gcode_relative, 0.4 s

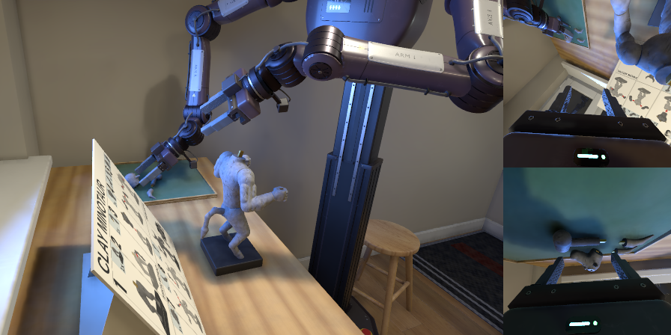R 418 -486 39, 68 -35 -64, 46 89 0, 91. L 486 -139 304, 30 -73 -62, 58 65 -49, 59. Base. Camera 1006 368 474, -76 -55 -36, -61 79 8

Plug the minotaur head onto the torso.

T1 G91 G1 X14.9 Y-6.6 Z-14.0 A-0.5 B-0.2 C0.0 S90.5
